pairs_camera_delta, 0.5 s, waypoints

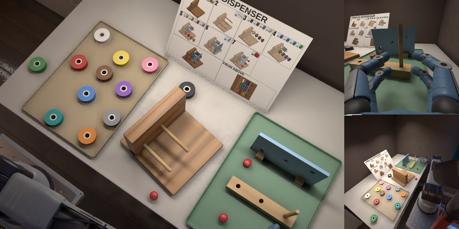R 319 335 996, 34 -87 35, 94 31 -13, 45, tips 18 -31 146, 18 30 146, -18 30 146, -18 -30 146. Base. Camera 1124, -1 -37 -93

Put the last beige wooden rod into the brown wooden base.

position x=+6 y=-21 z=+4 rotation rx=-0.5 ry=+0.5 rz=-0.1 grip=-9 thumb thumb_x=+0 thumb_y=+4 thumb_z=+0 index index_x=+0 index_y=-5 index_z=+0 middle middle_x=+0 middle_y=-5 middle_z=+0 ring ring_x=+0 ring_y=+5 ring_z=+0 | base forward=+0 left=+0 turn_left=+0.0
